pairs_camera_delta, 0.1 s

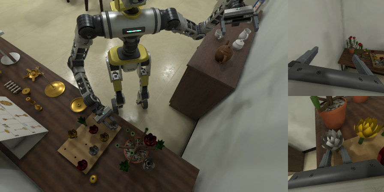R -193 187 880, 58 77 27, -65 64 -42, 29. L 417 -287 614, -16 90 -41, -94 -2 34, 110. Base. Camera 918, 8 -49 -87

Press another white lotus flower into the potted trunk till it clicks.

R: position x=+7 y=+9 z=+3 rotation rx=+0.0 ry=+0.0 rz=+0.1 grip=-3 | L: position x=+0 y=+0 z=+0 | base forward=+0 left=+0 turn_left=+0.0
